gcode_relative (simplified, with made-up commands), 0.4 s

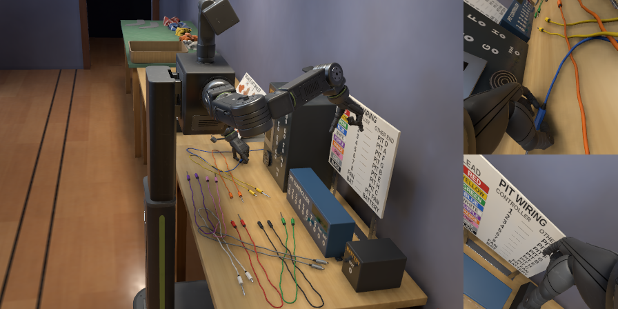R 434 -368 434, 0 0 -100, 100 0 0, 61, tips 13 -11 103, 13 89 104, 5 36 63, -8 33 56, -18 33 50. L 290 315 -1, 22 15 -97, -55 83 0, 15, tips 14 -21 91, 14 -61 91, 5 -37 62, -9 -34 54, -18 -32 48. Base. Camera -257 -1686 994, 22 88 -42, 97 -22 5

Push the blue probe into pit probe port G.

T1 G91 G1 X0.0 Y0.0 Z0.0 A0.0 B0.0 C0.0 S60.8
T2 G91 G1 X13.0 Y8.8 Z25.5 A0.0 B0.0 C0.0 S14.0
T2 M100 (index) 1.1 2.6 0.0
T2 M100 (little) -0.3 -0.6 1.7
